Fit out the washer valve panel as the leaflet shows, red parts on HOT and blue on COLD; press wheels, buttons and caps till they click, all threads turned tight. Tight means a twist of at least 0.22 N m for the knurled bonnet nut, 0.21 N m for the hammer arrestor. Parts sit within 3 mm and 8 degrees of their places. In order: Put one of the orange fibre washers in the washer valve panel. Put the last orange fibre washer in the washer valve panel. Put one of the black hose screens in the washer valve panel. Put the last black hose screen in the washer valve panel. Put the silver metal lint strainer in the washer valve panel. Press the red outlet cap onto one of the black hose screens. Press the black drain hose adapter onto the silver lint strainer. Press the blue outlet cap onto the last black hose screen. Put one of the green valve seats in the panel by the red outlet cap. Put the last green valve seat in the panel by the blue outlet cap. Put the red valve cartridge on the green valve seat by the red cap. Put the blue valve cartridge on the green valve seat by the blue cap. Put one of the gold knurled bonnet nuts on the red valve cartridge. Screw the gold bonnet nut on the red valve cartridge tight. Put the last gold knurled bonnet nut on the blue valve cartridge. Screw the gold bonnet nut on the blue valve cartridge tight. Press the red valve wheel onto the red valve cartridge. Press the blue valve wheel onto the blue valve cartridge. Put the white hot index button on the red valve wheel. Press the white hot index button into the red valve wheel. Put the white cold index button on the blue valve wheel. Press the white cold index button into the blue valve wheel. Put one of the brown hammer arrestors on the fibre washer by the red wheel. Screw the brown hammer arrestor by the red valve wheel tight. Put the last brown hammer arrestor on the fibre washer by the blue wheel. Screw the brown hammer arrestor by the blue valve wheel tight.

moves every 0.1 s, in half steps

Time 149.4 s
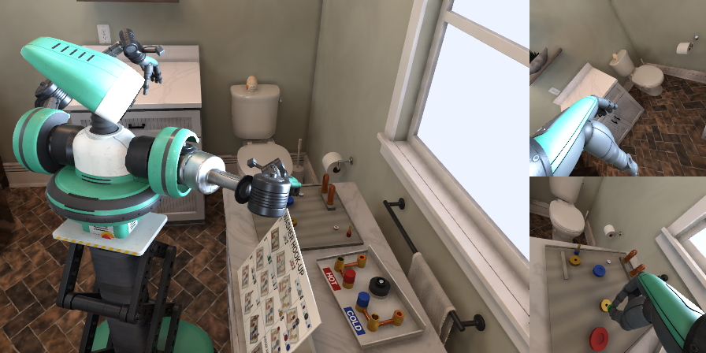C534 R531737559501600501563499578000t514537624i517553624m507545563r490543556l478542551e512659461 L401664631500600499480499402096t515512623i521394624m504394625r487393622l472396602e325661596

R565474403498562500500
R565476403498564500500
R565480403498564500500
R565482403500564500500
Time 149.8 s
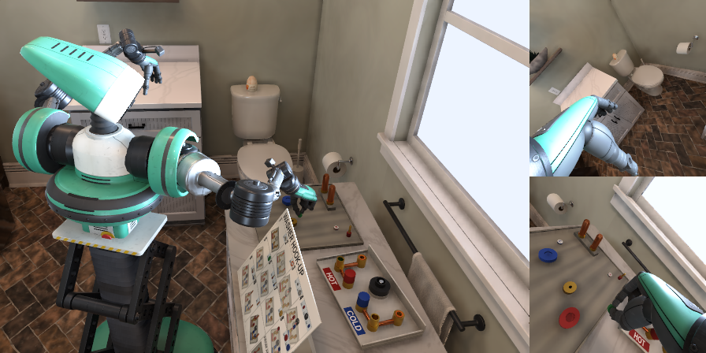C534 R545732537501600500592499540000t514537624i517553624m507545563r490543556l478542551e502657450 L401664631500600499480499402096t515512623i521394624m504394625r487393622l472396602e325661596

R565484403500564500500e467502470
R563486403498564500500e475506479
R563490401498562502500e483502487
R563494401498562500500t500498501i499504502m499499511r500497510l501497509e490502494
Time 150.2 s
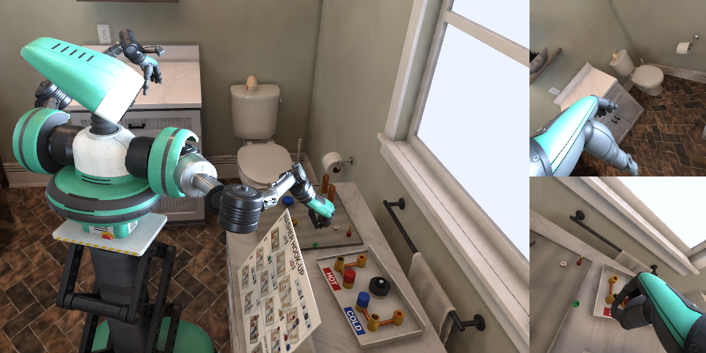C534 R559729515500600500600500493000t515540623i517551623m507545563r490543556l478542551e496657444 L401664631500600499480499402096t515512623i521394624m504394625r487393622l472396602e325661596

R552496420498552500500t500500501i500502502e496502496
R526500459498526500500i500500502r500498509
Rt500503501i500497500m500500503
Rt500503501
